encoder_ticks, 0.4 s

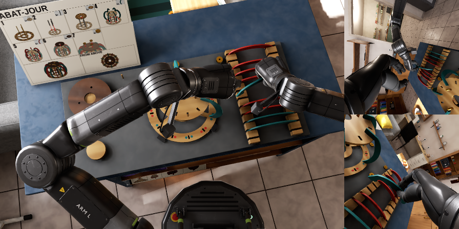R joints 88 36 -90 108 47 -69 47, 528 -95 193, 18 -19 -96, 88 46 7, 0, tips 15 38 124, 24 53 126, 7 54 125, -10 41 57, -21 39 52. L joints 104 52 -75 113 110 -56 -45, 432 80 404, 52 -20 -83, 19 98 -12, 20, tips 15 -29 124, 23 -64 125, 6 -64 125, -10 -40 66, -22 -39 60. Torso joints 324. Base. Camera 138 190 1165, 27 1 -96, 0 -100 -1
3044,2459,1021,3274,2577,1257,2588,0,15,38,124,24,53,126,7,54,125,-10,41,57,-21,39,52,3226,2636,1200,3337,3299,1410,1536,20,15,-29,124,23,-64,125,6,-64,125,-10,-40,66,-22,-39,60,324,0,0,2048

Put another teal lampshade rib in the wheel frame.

3085,2372,1117,3081,2996,1363,2124,0,17,56,117,21,43,122,5,45,121,-10,42,56,-21,40,52,3226,2636,1200,3337,3299,1410,1536,20,15,-30,124,23,-64,126,6,-64,125,-10,-40,66,-21,-39,59,324,0,0,2048
